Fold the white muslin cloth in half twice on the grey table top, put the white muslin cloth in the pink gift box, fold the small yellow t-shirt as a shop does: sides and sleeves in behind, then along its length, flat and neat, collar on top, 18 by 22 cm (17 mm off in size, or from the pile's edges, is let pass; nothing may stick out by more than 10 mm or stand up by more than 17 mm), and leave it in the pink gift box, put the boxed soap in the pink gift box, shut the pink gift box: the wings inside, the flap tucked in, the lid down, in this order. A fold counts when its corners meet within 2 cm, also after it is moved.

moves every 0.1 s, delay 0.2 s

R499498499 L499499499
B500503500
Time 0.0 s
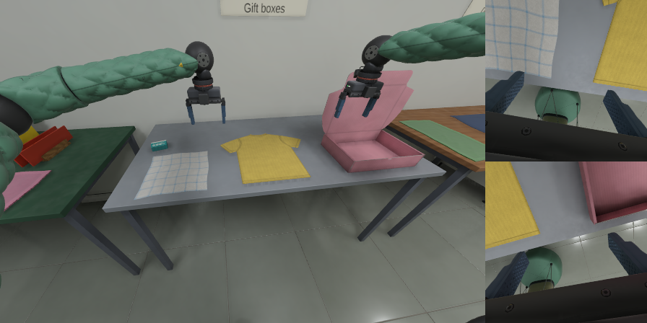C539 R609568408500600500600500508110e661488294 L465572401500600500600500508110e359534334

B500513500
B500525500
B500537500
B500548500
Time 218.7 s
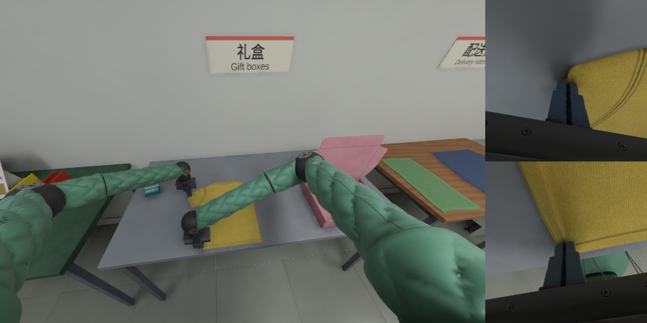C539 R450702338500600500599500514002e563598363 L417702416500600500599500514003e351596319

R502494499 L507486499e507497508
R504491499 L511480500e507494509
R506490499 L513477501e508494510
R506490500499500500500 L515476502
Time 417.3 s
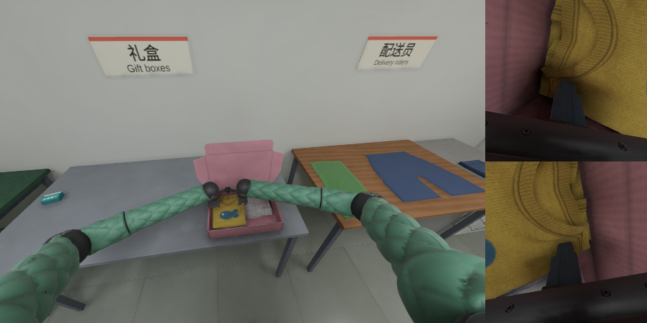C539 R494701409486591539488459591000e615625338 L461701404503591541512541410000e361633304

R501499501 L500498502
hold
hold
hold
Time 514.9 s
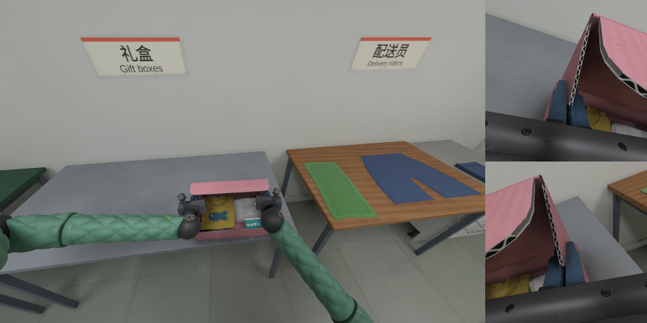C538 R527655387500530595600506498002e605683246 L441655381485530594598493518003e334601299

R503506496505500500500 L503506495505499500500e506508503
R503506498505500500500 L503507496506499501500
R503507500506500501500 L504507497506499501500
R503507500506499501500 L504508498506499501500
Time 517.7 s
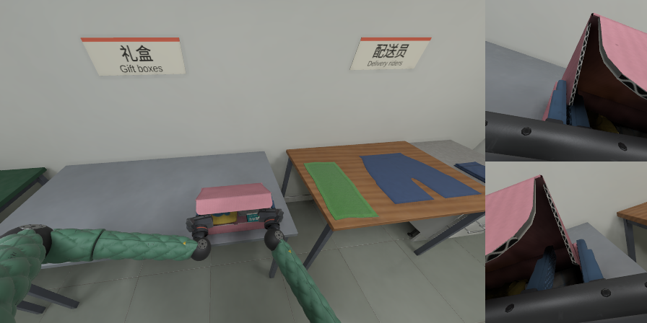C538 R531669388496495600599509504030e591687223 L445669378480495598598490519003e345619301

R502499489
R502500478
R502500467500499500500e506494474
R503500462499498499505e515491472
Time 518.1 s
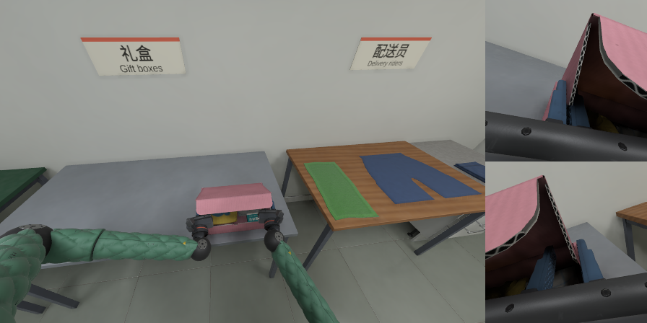C538 R531669384496495600599509504030e591686218 L445669378481495598598490519003e345619301

R506497460496495495500e541484480
R507495462493492492509e566477495
R507493464491490490500e581469509
R506492466491489489503e581464517
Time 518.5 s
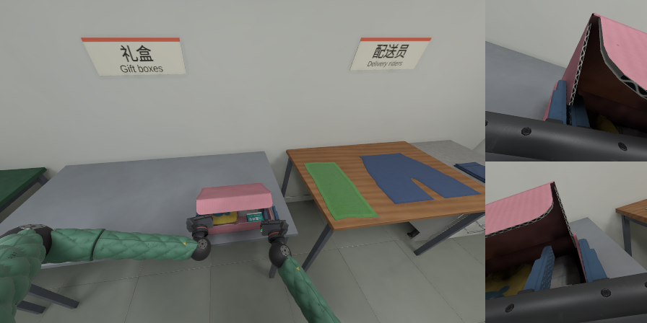C538 R533669369489501599599503511039e608679209 L446669378481495598598491519003e345619302

R504490474491488489500
R502490483491488489500
R498489490490489489500
R495489492490489489505
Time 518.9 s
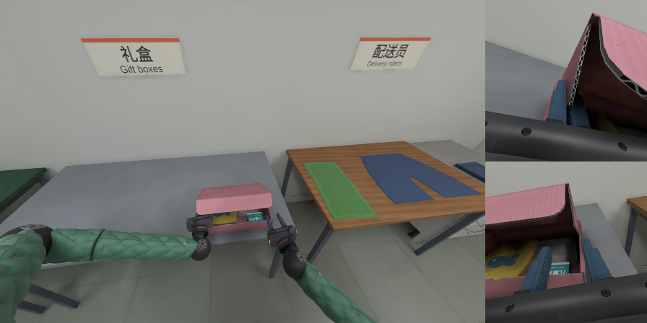C538 R533665358475517595596491527042e638664219 L445669379481495598598490519003e344619302

R492487493491489489500
R491486493491489489500
R489485494490489489500
R488484494490489489505
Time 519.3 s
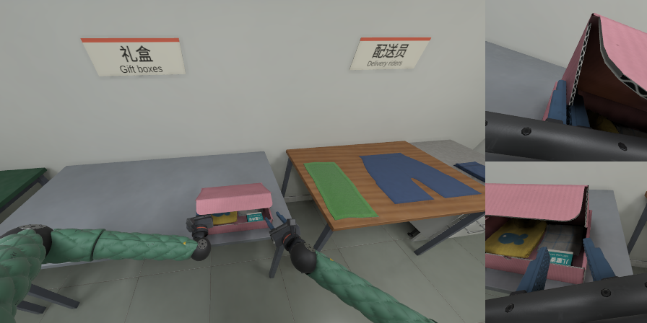C538 R531661355465534587588481543047e656651239 L445669378480495598598491519003e344619301

R487484495491488490500
R486484495491488489503
R485486496490489489500
R485487496490489489500
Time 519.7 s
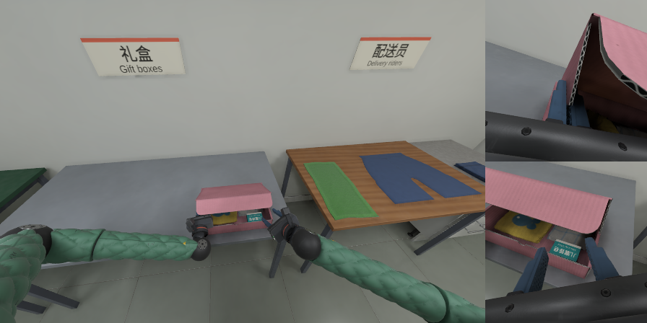C538 R526656353459549577578475558055e661643255 L445669378480495598598491519003e344619301

R485488497490489489500
R485489499491489489504
R484489502491488489500
R483491504490488490503
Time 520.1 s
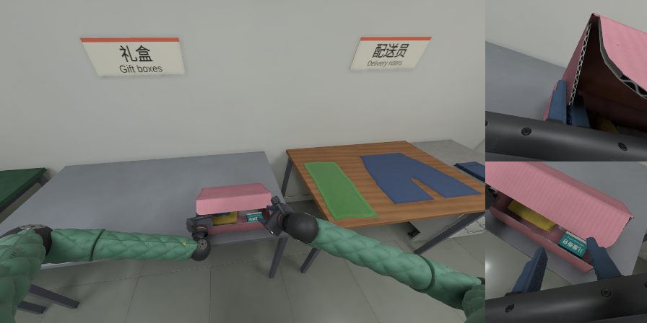C538 R519650352457567560561473574059e659637278 L445669378481495598598491519003e344619301

R481490506490489489500
R480490507490489489500
R480490508491489489500
R480491509491489490504
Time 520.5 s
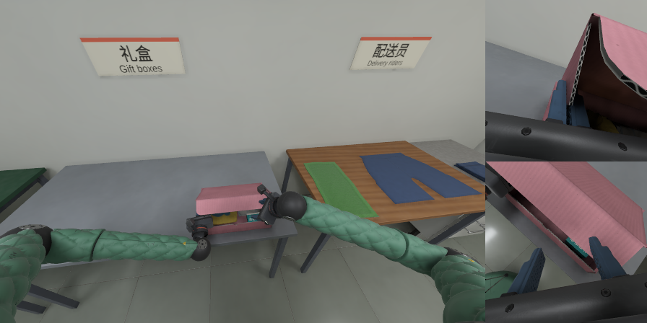C538 R512647354460581543544476586062e650635297 L445669378481495598598491519003e344619301

R481492510491489490500
R482493510490489489503
R483493510490489489500
R484495509491489489500
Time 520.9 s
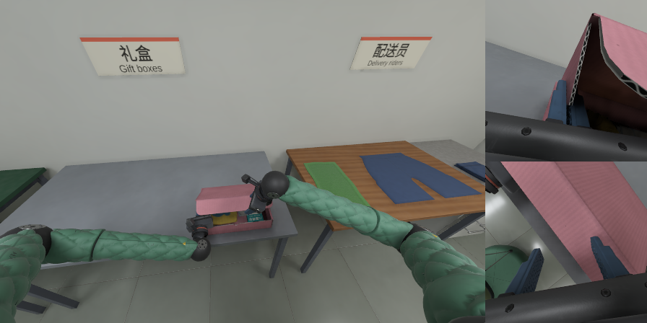C539 R505644358467590528528481594069e641634311 L445669377481495598598491519003e344619300

R485497510491489489500
R484498511491489489500
R482501513491489489500e465482537
R481505515491489489500e470470540
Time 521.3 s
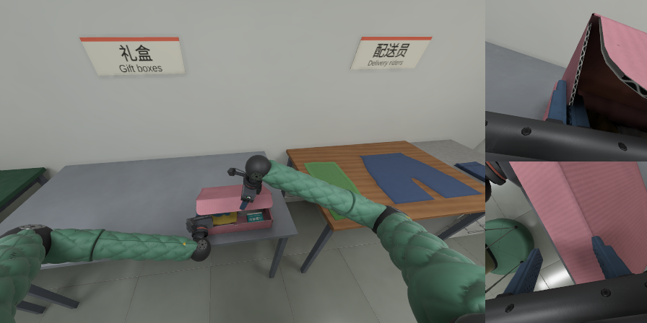C539 R499643362479597510510492599069e628630326 L445669377481495598598491519003e345619300

R484510516491489489500e475461540
R487513515491490490500e475468532
R492512511493493492500e479480521
R496508506496495495500e486488513
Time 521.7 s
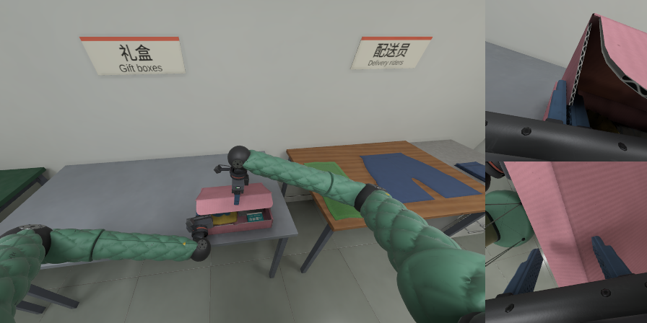C539 R491647370496600493492507599069e613615345 L446669377481495598598491519003e345618300

R500504502498497498500e493493507
hold
R502499499
hold
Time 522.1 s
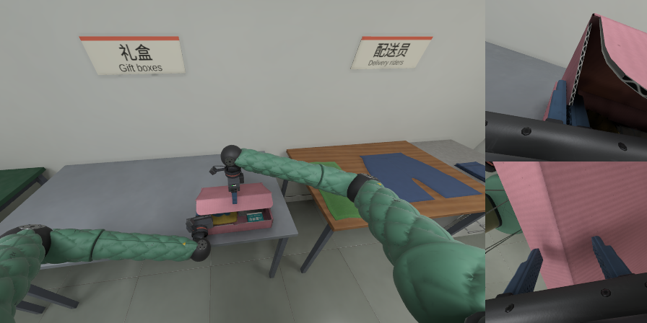C539 R490650371502599489488511599069e610612348 L446669377481495598598491519003e345618300

hold
R500504499
R501508499
R501509498
R501505498
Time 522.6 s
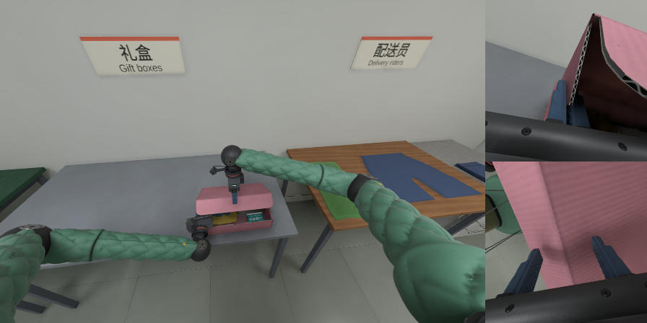C539 R489651372501599489488511599069e610613348 L445669377481495598598491519003e345618300

R501502498
hold
R501500499
hold
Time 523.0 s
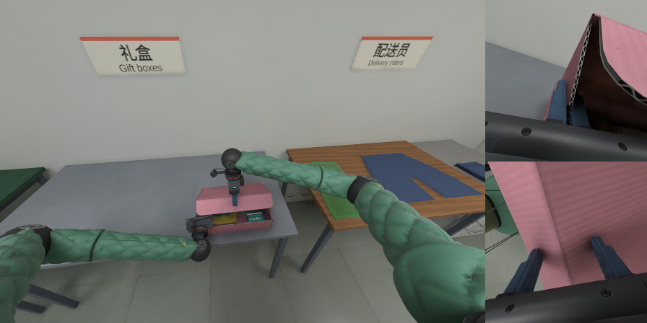C539 R489653371501599489488511599069e610613347 L445669377481495598598491519003e345618300

hold
L501498499500500499513
hold
hold
hold
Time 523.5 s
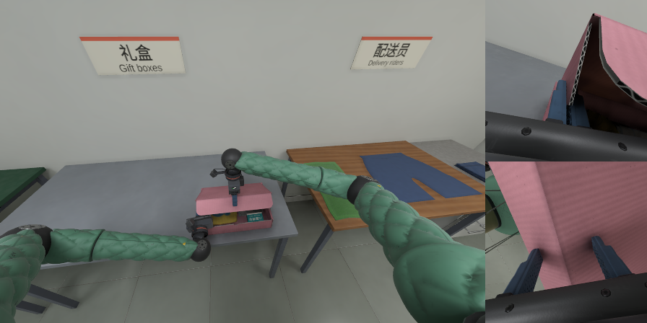C539 R489654371501599489488511599069e610613347 L445669377481495598598490519011e345618300

R501499499500500500500 L502499499500500500514
hold
L501499497
L503499488
